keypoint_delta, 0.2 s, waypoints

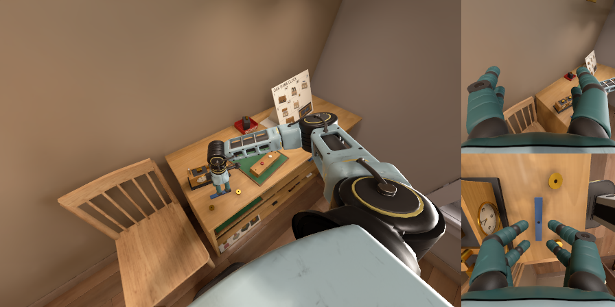R -45 605 340, 0 100 0, 41 0 -91, 28, tips 18 -22 131, 19 22 131, -19 22 131, -19 -22 131. L -375 112 132, 7 14 99, 100 1 -7, 112, tips 19 66 131, 19 -66 131, -19 -66 131, -19 66 131. Base. Head -33 48. Camera 673, 0 75 66, 100 0 0

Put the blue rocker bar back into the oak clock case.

R501502499501501497497501505t500499500i500500500m500500500r500500500 L500500500 B500500500
